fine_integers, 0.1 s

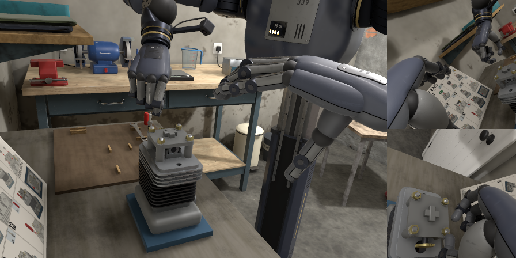R 505 -75 1092, 0 -1 -100, 77 64 -1, 11, tips 17 29 106, 18 65 108, 6 43 74, -10 40 66, -21 39 60. L 594 196 1166, 3 -65 -76, -4 76 -65, 96, tips 15 12 123, 21 -106 124, 4 -107 125, -13 -107 121, -28 -103 103. Base. Camera 895 335 1286, -72 -58 -36, -65 76 7
50533,-7453,109245,13289,28459,-97,1060,1736,2882,10612,1770,6546,10780,610,4338,7369,-992,4008,6620,-2127,3928,5962,59371,19565,116604,-686,29323,-10744,9600,1529,1243,12293,2128,-10584,12418,438,-10658,12496,-1264,-10690,12148,-2786,-10299,10301,0,0,0

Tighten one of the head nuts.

49641,-6993,109381,9190,30035,-93,1157,1736,2782,10612,1734,6547,10779,609,4330,7384,-1002,4003,6554,-2094,3925,5889,59381,19603,116569,-691,29327,-10741,9600,1575,1163,12349,2129,-10597,12427,391,-10605,12541,-1261,-10687,12151,-2807,-10467,10251,0,0,0
